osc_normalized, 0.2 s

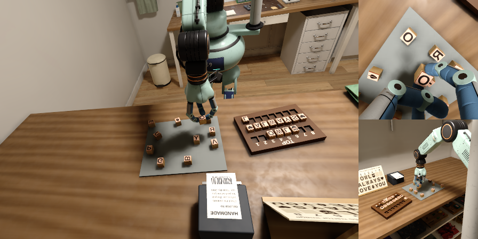R 568 75 909, -1 -2 -100, 88 47 -2, 30, tips 0 28 102, 17 9 147, -18 10 147. Camera 1024 230 1356, -64 -35 -68, -32 93 -17

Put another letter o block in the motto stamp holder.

[-0.113, 0.249, 0.010, -0.014, -0.013, -0.560, 0.80, 0.000, 0.000, 0.000, 0.000, 0.000, 0.000, 0.000, 0.000, 0.000]
